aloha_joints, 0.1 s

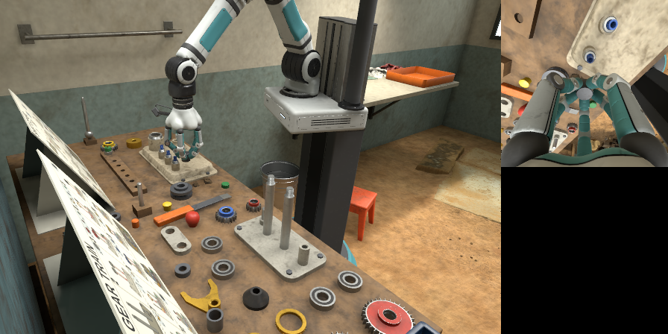R joints -27 27 108 1 44 -152, 512 232 101, 0 0 -100, -100 3 0, 20, tips 0 -18 146, 17 -6 146, 11 15 146, -11 14 146, -18 -5 146. Torso joints 652. Base. Camera 588 1258 572, -24 -86 -45, -97 25 4
[-0.469, 0.473, 1.893, 0.009, 0.776, -2.654, 0.13, 0.000, -0.018, 0.146, 0.017, -0.006, 0.146, 0.011, 0.015, 0.146, -0.011, 0.014, 0.146, -0.018, -0.005, 0.146, 0.652, 0.000, 0.000, 0.000]

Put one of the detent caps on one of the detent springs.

[-0.407, 0.477, 1.855, -0.002, 0.807, -2.830, 0.03, 0.000, -0.003, 0.137, -0.003, 0.002, 0.132, -0.002, -0.003, 0.133, 0.003, -0.003, 0.132, 0.002, 0.001, 0.134, 0.652, 0.000, 0.000, 0.000]
